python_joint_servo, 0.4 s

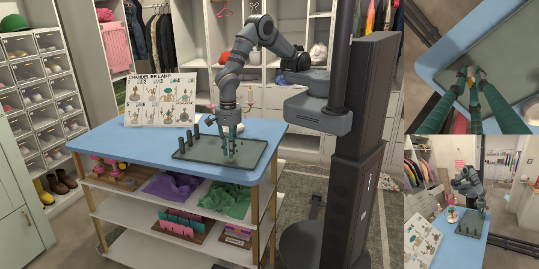R joints 6 -92 46 97 -12 42 137, 247 388 39, 1 2 -100, 87 48 2, 21. Torso joints 797. Base. Camera -483 1107 599, 71 -57 -41, -65 -75 -9
arm.servo_j([0.101, -1.602, 0.800, 1.692, -0.206, 0.735, 2.388])
arm.gripper.move(0.021)
torso.move(0.797)
base.move(0.000, 0.000, 0.000)

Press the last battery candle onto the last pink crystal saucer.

arm.servo_j([0.119, -1.609, 0.734, 1.716, -0.222, 0.762, 2.375])
arm.gripper.move(0.000)
